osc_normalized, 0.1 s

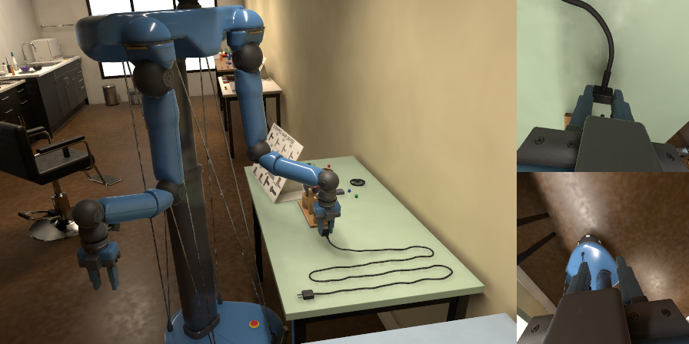R 133 -520 188, 0 0 -100, -82 -58 0, 40. L 405 231 61, -9 10 -99, -70 -71 -1, 29. Base. Camera 1028 -940 886, -57 72 -40, 79 61 -5

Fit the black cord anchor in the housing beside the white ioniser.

[0.000, 0.000, 0.000, 0.000, 0.000, 0.000, 0.15, -0.005, 0.017, 0.128, 0.006, -0.046, -0.001, 1.00, 0.000, 0.000, 0.000]
